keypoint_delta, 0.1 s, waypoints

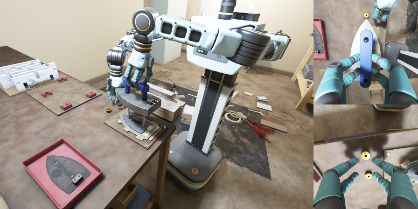R -193 451 692, -8 99 -9, 74 0 -67, 35, tips 19 -26 131, 19 25 131, -19 25 131, -19 -26 131. L -60 272 533, -14 99 8, 56 2 83, 18, tips 19 18 130, 19 -17 130, -19 -17 130, -19 17 130. Base. Camera 491, 3 57 82, 100 -5 0

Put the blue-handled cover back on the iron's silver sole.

R500515500509500492491500508t500504500i500494499m500494499r500506499 L500510501492500486508500510t500467482i500549452m500549450r500451452 B500501500
